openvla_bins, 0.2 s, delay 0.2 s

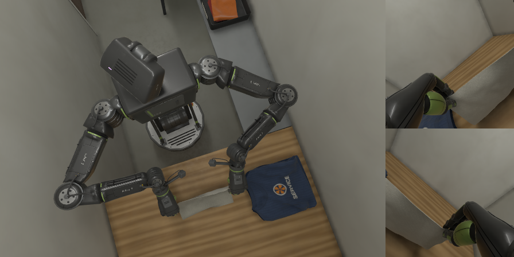R -77 355 928, 8 42 90, 36 83 -42, 0, tips 16 38 125, 22 50 126, 5 45 124, -13 47 122, -28 49 109. L 178 276 948, 1 42 91, -14 -90 42, 0, tips 17 -42 125, 24 -53 126, 6 -47 126, -13 -47 122, -28 -49 109. Base. Camera 1218, 0 -13 -99

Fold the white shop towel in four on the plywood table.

126 121 135 128 128 128 1 128 128 128 128 128 128 128 128 128 128 128 128 128 128 128 126 121 135 128 128 128 0 128 128 128 128 128 128 128 128 128 128 128 128 128 128 128 128 128 128
